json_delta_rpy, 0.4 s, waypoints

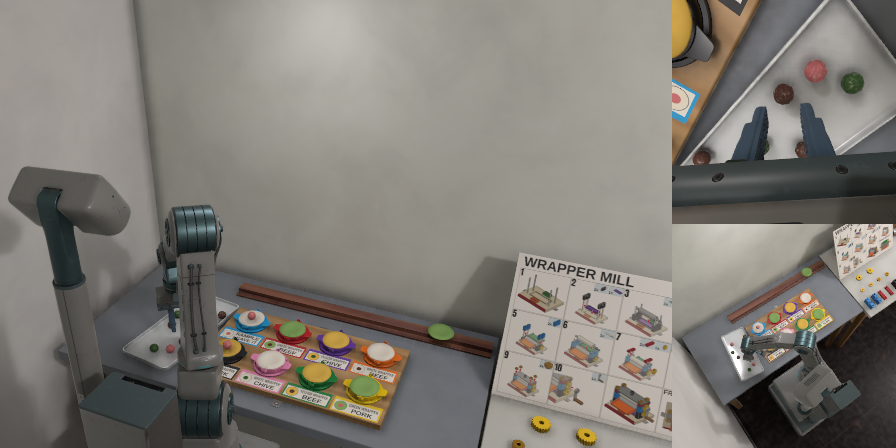R 357 250 65, 0 0 -100, -64 77 0, 30. Base. Camera -743 -559 1071, 84 29 -46, 34 -94 3

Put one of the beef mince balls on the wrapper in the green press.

{"arm": {"position": {"x": 0.4, "y": 0.5, "z": -41.2}}}
